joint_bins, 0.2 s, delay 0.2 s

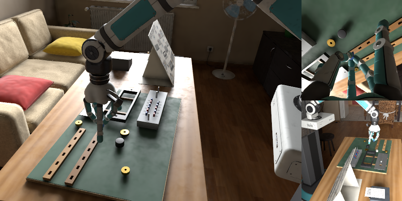R joints -9 48 83 1 49 -2, 672 103 108, 0 1 -100, 98 18 0, 3, tips 0 -9 146, 95 -31 143, 6 8 147, -7 8 147, -90 -29 145. Torso joints 738. Base. Camera 300 638 591, 30 -79 -53, -92 -38 5

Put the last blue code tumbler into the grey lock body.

143 120 142 128 122 113 0 128 128 128 128 128 128 128 128 128 128 128 128 128 128 128 128 128 128 128
